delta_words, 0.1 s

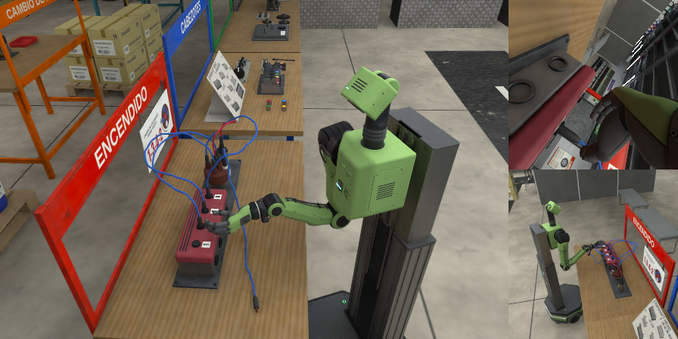R -178 969 1030, -94 6 33, -33 6 -94, 49, tips 15 15 124, 21 79 125, 4 79 126, -12 79 121. Base. Camera 1149, -2 59 81, 100 3 0

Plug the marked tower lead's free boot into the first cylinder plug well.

R right 0 close 1t500499500i500500500m500501500r500500500 B483500498
